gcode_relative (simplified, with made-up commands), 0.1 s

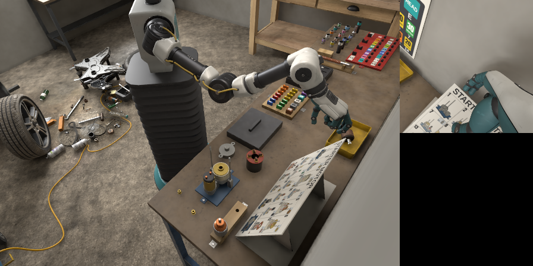R 585 -561 323, 0 0 -100, 86 -50 0, 64, tips 15 7 124, 23 86 125, 6 86 126, -10 40 66, -21 39 60. Base. Camera 234 -1161 970, -7 68 -73, 100 0 -10

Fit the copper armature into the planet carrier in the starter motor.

M100 (base) -19.1 -12.1 -1.4
